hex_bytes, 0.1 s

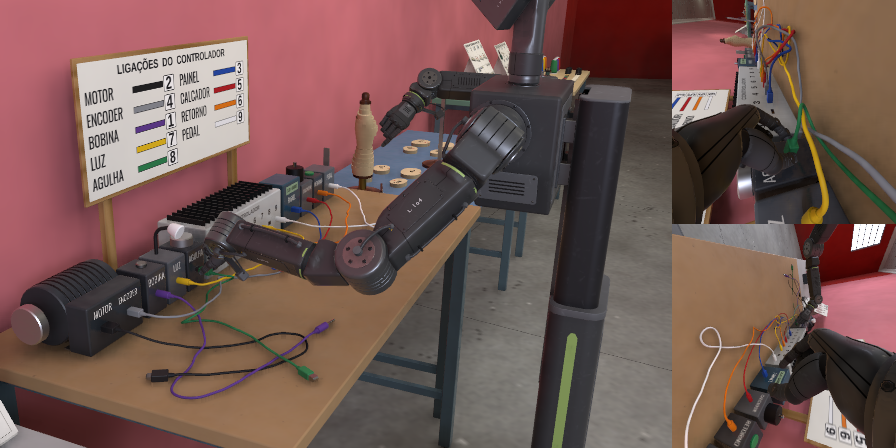R 147 428 1923, -55 81 17, -29 0 -96, 14, tips 12 21 104, 13 58 105, 6 36 62, -8 34 55, -18 33 50. L -268 603 1421, -64 72 27, -34 5 -94, 2, tips 13 -29 104, 20 -51 105, 5 -37 52, -9 -36 47, -18 -35 42. Base. Camera 652, 1 33 94, 100 -2 0

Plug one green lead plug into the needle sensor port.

800800800800800800D2F800800800800800800800800800800800800800800800800800800805807803FFF800800800800800800800800800800800800800800800800800800
